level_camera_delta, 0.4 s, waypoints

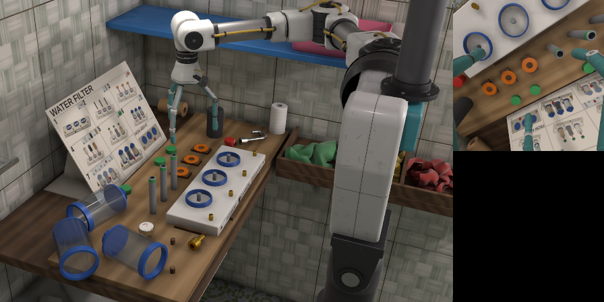R -81 732 1403, 1 100 0, -99 1 -13, 150, tips 0 -81 200, 71 41 200, -71 41 200. Base. Camera 1702, 2 50 87, 100 -5 0

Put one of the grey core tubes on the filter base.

R468529439500496501466t500519500i484490500m516490500 B500500500
